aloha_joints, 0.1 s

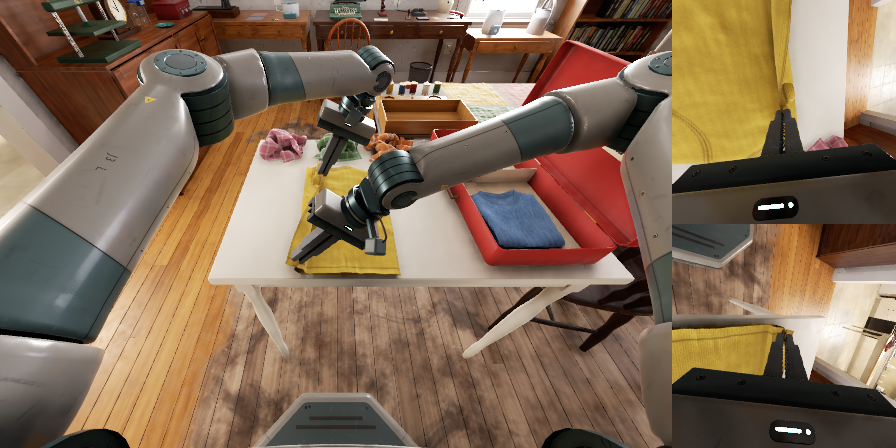R joints 102 28 -110 130 -103 33 -72, 438 75 42, 0 64 -77, 0 77 64, 5. L joints 99 -1 -102 60 92 -105 59, 696 33 72, 0 41 -91, 0 91 41, 3. Torso joints 538. Base. Head 0 48. Camera 135 -1 481, 67 0 -75, 0 -100 0
[1.735, -0.015, -1.779, 1.051, 1.599, -1.833, 1.023, 0.03, 1.783, 0.484, -1.919, 2.262, -1.798, 0.582, -1.254, 0.04, 0.538, 0.000, 0.000, 0.000, -0.001, 0.838]

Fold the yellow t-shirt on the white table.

[1.701, -0.091, -1.814, 0.975, 1.567, -1.846, 1.016, 0.00, 1.704, 0.560, -1.912, 2.281, -1.887, 0.502, -1.273, 0.05, 0.538, 0.000, 0.000, 0.000, -0.001, 0.838]
